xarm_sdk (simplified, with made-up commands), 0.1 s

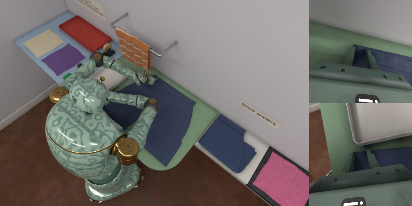R 293 214 18, 2 50 -87, 100 -6 -1, 37. L 696 52 18, 77 -5 -64, -6 -100 1, 32. Base. Camera 3 -494 1129, 40 32 -86, 62 -79 -1
right.set_servo_cartesian([292.7, 213.7, 17.6, -179.3, -30.0, 86.4])
right.set_gripper_position(284)
left.set_servo_cartesian([695.7, 51.5, 18.2, 179.5, -50.1, -2.8])
left.set_gripper_position(248)
base.move(0.0, 0.0, 0.0)

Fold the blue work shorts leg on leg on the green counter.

right.set_servo_cartesian([296.1, 213.2, 15.2, -179.2, -29.9, 86.3])
right.set_gripper_position(261)
left.set_servo_cartesian([695.6, 48.7, 14.5, 179.5, -50.1, -2.8])
left.set_gripper_position(224)
